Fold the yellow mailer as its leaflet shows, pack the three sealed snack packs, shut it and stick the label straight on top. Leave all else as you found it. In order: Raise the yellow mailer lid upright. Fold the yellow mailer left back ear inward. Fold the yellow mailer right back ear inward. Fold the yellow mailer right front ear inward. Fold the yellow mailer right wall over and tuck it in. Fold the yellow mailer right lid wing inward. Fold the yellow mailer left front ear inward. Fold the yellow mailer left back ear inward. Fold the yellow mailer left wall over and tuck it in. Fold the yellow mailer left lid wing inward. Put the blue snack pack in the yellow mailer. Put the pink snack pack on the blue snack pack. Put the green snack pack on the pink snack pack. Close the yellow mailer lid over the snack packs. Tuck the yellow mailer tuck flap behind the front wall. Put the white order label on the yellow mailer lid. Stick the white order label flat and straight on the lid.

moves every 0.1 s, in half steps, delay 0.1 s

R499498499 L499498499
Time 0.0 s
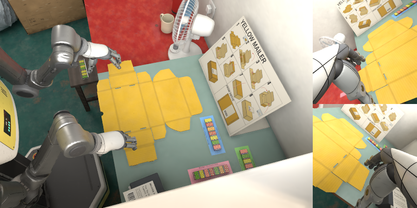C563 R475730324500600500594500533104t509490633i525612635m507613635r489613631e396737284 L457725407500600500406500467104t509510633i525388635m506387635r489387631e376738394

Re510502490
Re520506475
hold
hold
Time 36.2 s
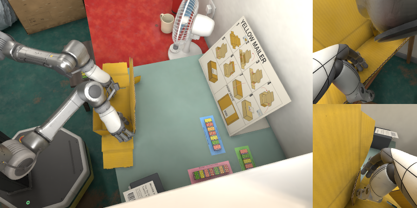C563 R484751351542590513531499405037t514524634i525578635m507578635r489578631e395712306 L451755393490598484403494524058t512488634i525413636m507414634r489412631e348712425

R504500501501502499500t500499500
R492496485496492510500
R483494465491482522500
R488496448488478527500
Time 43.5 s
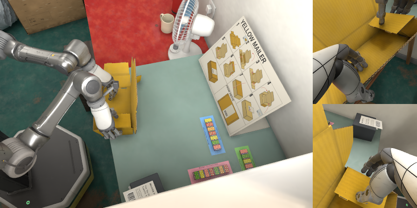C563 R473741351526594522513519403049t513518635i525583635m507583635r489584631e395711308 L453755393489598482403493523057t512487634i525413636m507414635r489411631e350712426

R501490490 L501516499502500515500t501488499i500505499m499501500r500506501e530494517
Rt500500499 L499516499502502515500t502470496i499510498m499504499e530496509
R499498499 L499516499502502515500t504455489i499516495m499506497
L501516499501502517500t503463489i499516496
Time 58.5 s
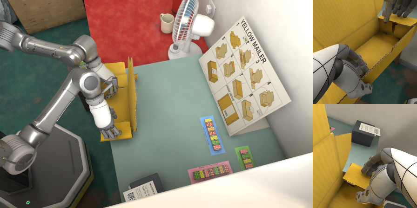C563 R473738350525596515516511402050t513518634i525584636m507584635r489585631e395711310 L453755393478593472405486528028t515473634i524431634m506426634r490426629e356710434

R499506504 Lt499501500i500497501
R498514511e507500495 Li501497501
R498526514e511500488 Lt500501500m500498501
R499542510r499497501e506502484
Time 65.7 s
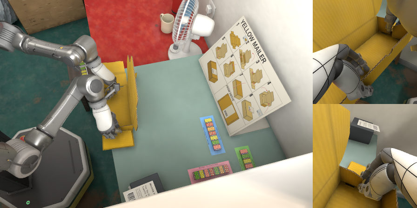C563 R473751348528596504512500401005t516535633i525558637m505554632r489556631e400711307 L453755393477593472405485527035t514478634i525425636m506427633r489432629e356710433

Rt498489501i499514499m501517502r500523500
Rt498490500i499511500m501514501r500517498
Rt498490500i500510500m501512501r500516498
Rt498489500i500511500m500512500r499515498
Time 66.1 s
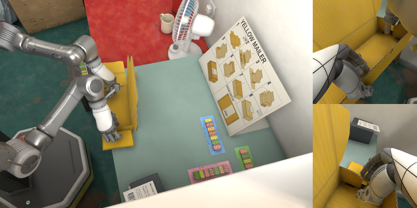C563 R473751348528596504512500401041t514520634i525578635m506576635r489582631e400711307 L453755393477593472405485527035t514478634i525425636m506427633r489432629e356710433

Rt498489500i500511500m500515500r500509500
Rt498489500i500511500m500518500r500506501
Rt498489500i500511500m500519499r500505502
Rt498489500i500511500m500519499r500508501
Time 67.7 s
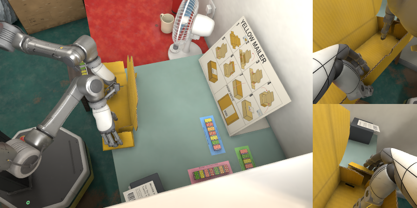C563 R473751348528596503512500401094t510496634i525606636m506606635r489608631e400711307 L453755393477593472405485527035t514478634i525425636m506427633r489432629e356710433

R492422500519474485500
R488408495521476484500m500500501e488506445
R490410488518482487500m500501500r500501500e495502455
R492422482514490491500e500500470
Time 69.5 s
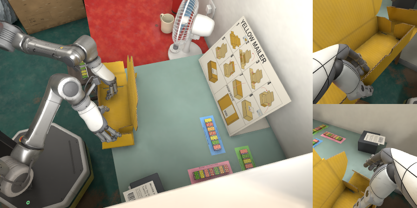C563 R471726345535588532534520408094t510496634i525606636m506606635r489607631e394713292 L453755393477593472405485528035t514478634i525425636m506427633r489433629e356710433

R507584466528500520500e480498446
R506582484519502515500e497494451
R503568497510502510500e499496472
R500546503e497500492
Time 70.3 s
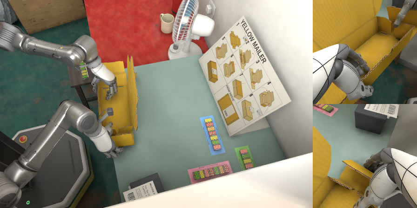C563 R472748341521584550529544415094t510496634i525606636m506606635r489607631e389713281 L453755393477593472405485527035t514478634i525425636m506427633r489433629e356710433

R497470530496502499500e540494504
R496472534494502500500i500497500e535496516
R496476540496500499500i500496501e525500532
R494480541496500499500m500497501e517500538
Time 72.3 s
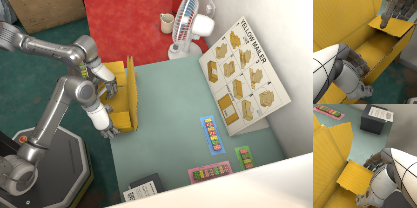C563 R470740355523589540526534410073t513514633i525604635m506603635r489599631e399712294 L453755393477593472405485527035t514478634i525425636m506427633r489433629e356710433

R501502496494502500500t502528495i499478501m500487500r500495500
R503502497494502500500t503540490i499473499m500485499r500493500
R501504499494502500500t502530491r500493500
R500504500493502499500t501521492i499477495m500485498r500494500
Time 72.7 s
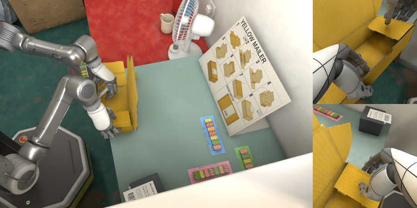C563 R471741354523590536524531408027t518545628i524587636m506589634r489593631e400711295 L453755393477593472405485527035t514478634i525425636m506427633r489433629e356710433

R499502501492502500500t494469508i500497499m500496501r500492500
R500502503492502500500t493461510
R500502503493502499500t493459508
R500502500492502500500t498486501m500500501
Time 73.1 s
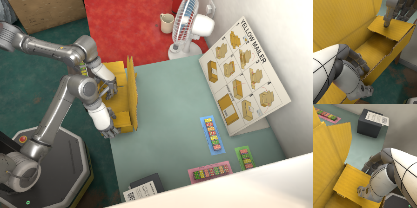C563 R471742354524592530523525406045t514523634i525584635m506584635r489585631e401711297 L453755393477593472405485527035t514478634i525425636m506427633r489433629e356710433

R501506499492502500500t500499500
R504516498486506501500t501504500
R503524500483508501500i501499501m500499500e500498533
R501522501489506500500e494500527
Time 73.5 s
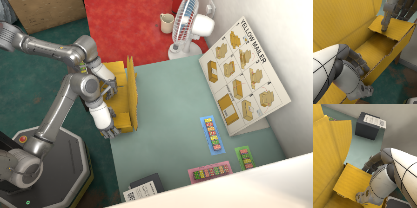C563 R472745353525595521519516403051t513517634i525584635m506584636r489584631e403711299 L453755393477593472405485527035t514478634i525425636m506427633r489433629e356710433

R500516500t500501500
R500508497
hold
Rt500501500i499500500
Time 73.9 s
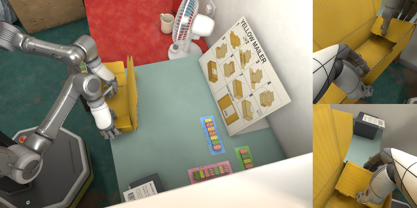C563 R472748353525595518518513402050t513518634i526583636m506584636r489584631e402711303 L453755393477593472405485527035t514478634i525425636m506427633r489433629e356710433

R500500500
Ri499496500m500497500r500499500
R501506499t500501500i500493500m500494500r500495500
R500510497t500500499
R501512496497500500500t500502499i500498499m500499499r500495500
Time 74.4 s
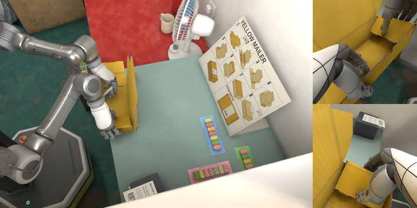C563 R472748352525595518518513402046t513518634i525580636m506580636r489582631e401711302 L453755393477593472405485527035t514478634i525425636m506427633r489433629e356710433

R503512497t501518497i499492498m500497498r500494500
R503512497t503534492i499484496m500493497
R501512496t502526494i499486496m500494498
R501508496t500517496i499483496m500492499r499497500
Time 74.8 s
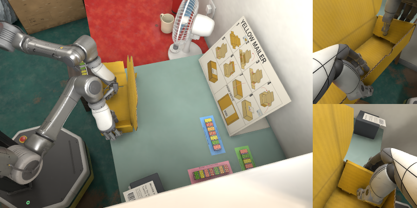C563 R472751352525595516518512402028t516531632i524574635m506576634r489576631e402711302 L453755393477593472405485527035t514478634i525425636m506427633r489433629e356710433

R500506497500500500500t498507498i498482495m500493499r499494500
R500504497t497508498m500493499r500494500
R500504497t498513496i498482495m500493499r500494500
R500504497507498501500t498517494i498482494m500494499r500496500
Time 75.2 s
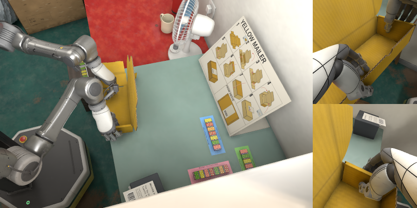C563 R473751350526595516517512402013t517539631i524568634m506569633r488570631e401711301 L453755393477593472405485527035t514478634i525425636m506427633r489433629e356710433

R498504496514496502500t499519493i498482494m500494499r500496500
R498504496519494504500t499522492i498481493m500493498r500495498
R500504494519494504500t499524491i498480493m500493498r500495498
R498504496519494504500t499526489m499492497
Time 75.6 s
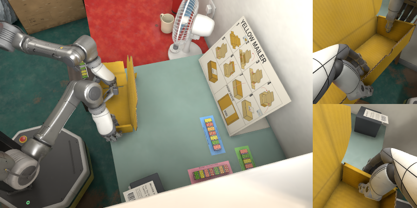C563 R473751350524594524519520404012t517537632i524565634m507567634r488567631e399712298 L453755393477593472405485527035t514478634i525425636m506427633r489433629e356710433

R500502497519494504500t499529487i498480492r500497499
R500502497519494504500t500531486i497480492m499492497e490502472
R500502497520494502500t500532486i497479492
R500500497520494502500t499533485
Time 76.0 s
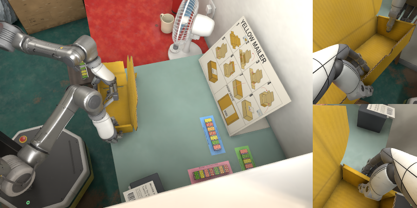C563 R473751349520590539523534409011t516537632i523563634m506564633r488564630e396712291 L453755393477593472405485527035t514478634i525425636m506427633r489433629e356710433

R499500499517494502500t499534484i499480491m500492497
R499500499511496502500t499532484i498480491
R499500501504498501500t498531485r500497499
R499498504489502498500t498531485i496481492
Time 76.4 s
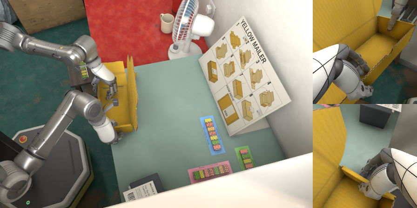C563 R473751349518587547524542413008t517539632i526562634m506564633r488563630e395712289 L453755393477593472405485527035t514478634i525425636m506427633r489433629e356710433

R497498506474506495500t497531485
R497498509469508496500t497529486m500492497
R497498509466510496500t497531485i496479491m500491497e530494538
R499500507466510496500t497531485m500490496
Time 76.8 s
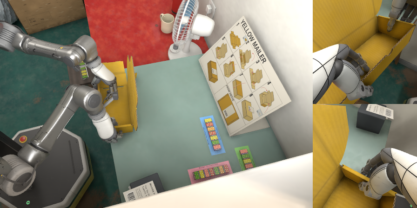C563 R473751349522593530521526406005t517541632i526562634m506563633r488562630e398712295 L453755393477593472405485527035t514478634i525425636m506427633r489433629e356710433

R499500507466508496500t496530485i496478490r500497499
R499500504477506498500t496531485i496478490m500489495
R499502501490504499500t495530485i497477489
Rt495529486i500476489
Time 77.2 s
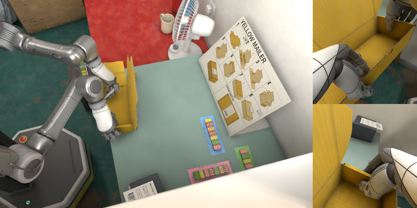C563 R473751349527596507515503401004t517542631i521561634m507562634r488563630e403710303 L453755393477593472405485527035t514478634i525425636m506427633r489433629e356710433

Rt494529486i496478490r501496499
Rt494530486
Rt494530486
Rt494530486i493480491
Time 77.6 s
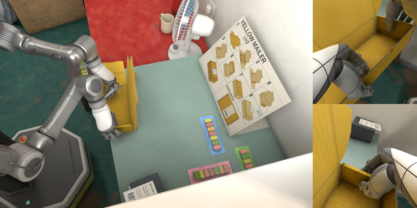C563 R473751349527596506514502401003t517542632i528561635m508562634r489562630e403710304 L453755393477593472405485527035t514478634i525425636m506427633r489433629e356710433

Rt494530485r500496499
Rt493530485i495479490
R500506500t493530485i501476488
R499510501t493530485r500495498
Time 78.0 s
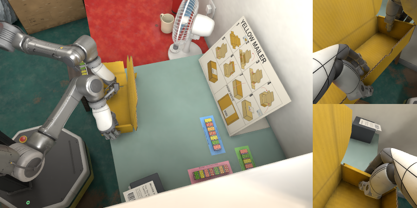C563 R473751349527596506514502401004t517541632i518561635m507562634r489562630e403710304 L453755393477593472405485527035t514478634i525425636m506427633r489433629e356710433

R499514501t493530485
R500516500t493530485i498478489
Rt493530485i497479490
Rt504533483m498490496r499497499
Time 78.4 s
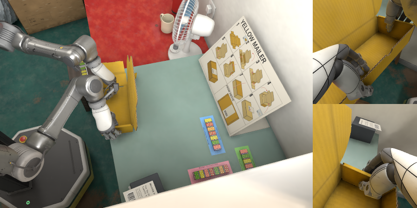C563 R473751349528596505514502401003t517542632i525560635m508561634r489562630e403710304 L453755393477593472405485527035t514477634i525425636m506427633r489432629e356710433

R501514501t504533483
Rt504534483i491482491
Rt503526489i491486494m500493497r500498499
R501512501506496503500t501509497i497495499m500498499r500499500
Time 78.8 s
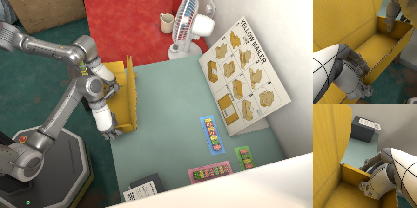C563 R473752349527596505513502401003t517541632i532559634m506561634r488562630e403710304 L453755393477593472405485527035t514477634i525425636m506427633r489432629e356710433

R501508501511494502500t500499500i501500500m501500500r501500500
R500506500514494502500i502499500
R501504501513494501500t500499500i501499499m500500499r500501500
Rt500499500i500500499m500501500
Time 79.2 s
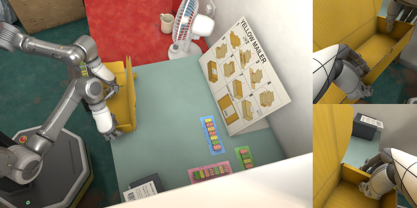C563 R473752349526596512516508402007t517539632i532562635m507563634r489563630e401711302 L453755393477593472405485527035t514477634i525425636m506427633r489433629e356710433

R499500504t499497500i500503499m500503500r500504500
Rt499492501i498509500m500507501r500507500
Rt499492502i495509500m499508501
R500500500501500501500t499495502i493507500m499507501r500504501
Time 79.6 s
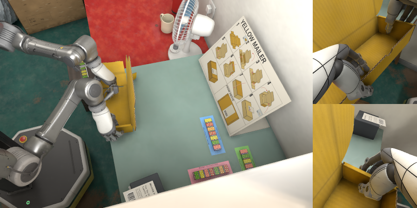C563 R473752350526595515518511402014t516536632i532566635m507566634r489567630e401711301 L453755393477593472405485527035t514478634i525425636m506428633r489433629e356710433

Ri495501500m500502500r500502501
Rm500499500
R499492499499498499500t500497500i499501501m500501500r500503500
R499452499496488496500t499496500i500503500m500503500r500504500
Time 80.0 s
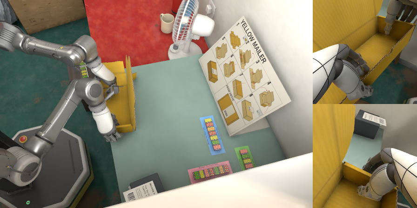C563 R473752350525596516518512402025t515531634i525572635m507572635r489571631e401711301 L453755393477593472405485527035t514478634i525425636m506427633r489433629e356710433

R501416499494476495500i500503500e505500488
R501420490491470495500e501500484
R502446483487468496500e502500474
R502466480484466499500
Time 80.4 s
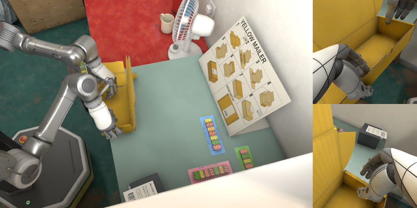C563 R473739349526595516532507406031t515527634i525574635m507575635r489575631e401711298 L453755393477593472405485527035t514478634i525425636m506427633r489433629e356710433

R503478479483464501500
R502484480483464501500
R501484479483466501500e508496456
R501484479483466501500e489500468
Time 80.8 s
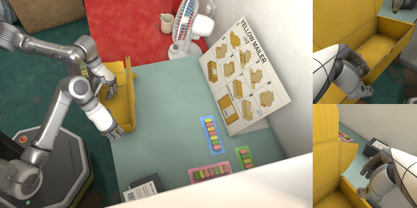C563 R473733344523597510556496417031t515527634i525575635m507575635r489575631e405710289 L453755393477593472405485527035t514478634i525425636m506427633r489433629e356710433

R502486477485466502500e476504475
R502484477485466502500e471506478
R501484479484464499500e468506479
R501484479484464499500e476502473
